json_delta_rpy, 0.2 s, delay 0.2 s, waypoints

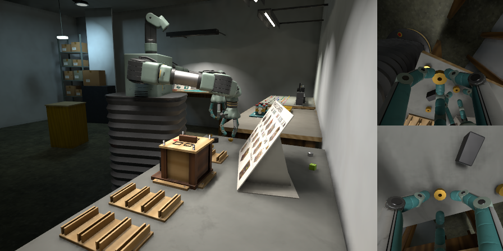R 457 103 48, 0 0 -100, -43 90 0, 44, tips 0 -30 147, 26 15 147, -26 15 146. L 370 221 117, 0 0 -100, 77 64 0, 20, tips 0 17 145, 16 -9 146, -16 -9 147. Base. Camera 471 -1242 387, -19 96 -22, 98 19 1

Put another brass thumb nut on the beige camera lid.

{"right": {"position": {"x": 0.5, "y": -1.2, "z": -3.3}, "rotation": {"roll": -0.1, "pitch": -0.1, "yaw": 0.5}, "thumb": {"thumb_x": 0.0, "thumb_y": 0.1, "thumb_z": 0.0}, "index": {"index_x": -0.5, "index_y": -0.3, "index_z": -1.3}, "middle": {"middle_x": 1.0, "middle_y": -0.1, "middle_z": -0.5}}, "left": {"position": {"x": -0.2, "y": -0.7, "z": 0.3}, "grip": 0.04, "thumb": {"thumb_x": 0.0, "thumb_y": -18.8, "thumb_z": -10.5}, "index": {"index_x": -25.6, "index_y": 12.7, "index_z": -16.0}, "middle": {"middle_x": 27.5, "middle_y": 14.8, "middle_z": -18.3}}, "base": {"forward": 0.0, "left": 0.2, "turn_left": 0.0}}
